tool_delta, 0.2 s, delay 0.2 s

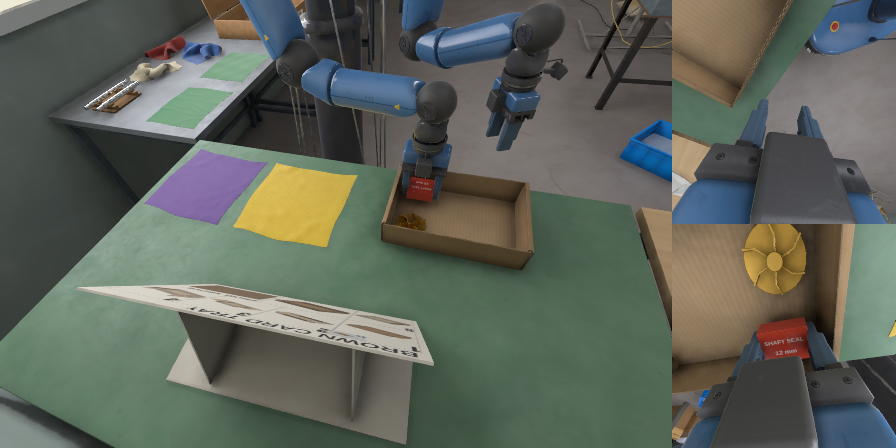R 156 538 543, -1 100 0, -95 -1 32, 59. L 331 451 605, 1 100 1, -11 -1 99, 44. Base. Camera 578, -7 76 64, 100 9 0

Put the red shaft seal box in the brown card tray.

R500500521500500500498 L500500500 B500500500
